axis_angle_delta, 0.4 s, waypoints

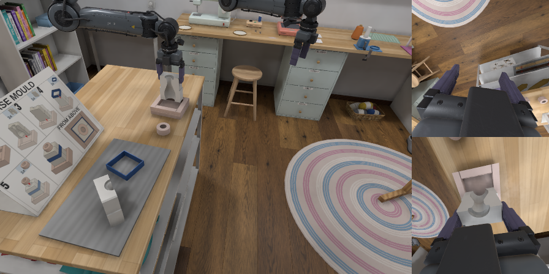R 175 -94 994, 0 0 -100, -92 -40 0, 88. L 577 289 1091, 0 0 -100, 0 -100 0, 94. Base. Camera 902 -793 1526, -45 61 -66, 78 63 5

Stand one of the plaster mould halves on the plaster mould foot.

right position: 0.1 -0.1 -2.0; gripper: 7.8
left position: 0.0 0.0 0.0
base: 0.0 0.0 0.0
